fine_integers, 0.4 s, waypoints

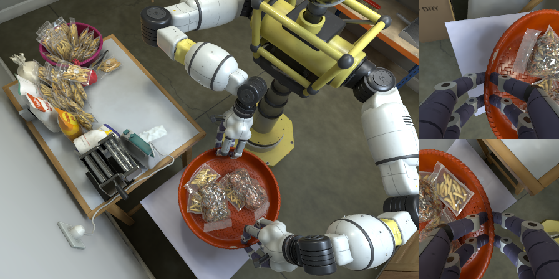R 603 71 169, 31 7 -95, -66 -71 -27, 0, tips 29 -13 233, 29 11 234, -29 10 233, -29 -13 234. L 805 402 168, 7 -33 -94, -35 -89 29, 0, tips 29 11 234, 29 -12 234, -29 -11 234, -29 12 234. Camera 1039 281 1210, -37 -25 -90, -69 72 8
60279,7142,16870,-27112,11055,-3969,0,2941,-1298,23330,2948,1120,23377,-2948,952,23293,-2948,-1254,23375,80493,40203,16757,27753,-4775,1876,0,2931,1138,23354,2948,-1205,23412,-2948,-1089,23351,-2948,1152,23361

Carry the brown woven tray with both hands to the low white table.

63825,7780,7870,-27262,10398,-4047,0,2947,505,22524,2948,-1782,21857,-2948,-1858,21845,-2948,1825,21878,84041,40841,7757,28121,-3871,2199,0,2937,-827,22456,2948,1750,21908,-3048,1999,21665,-3048,-1949,21763
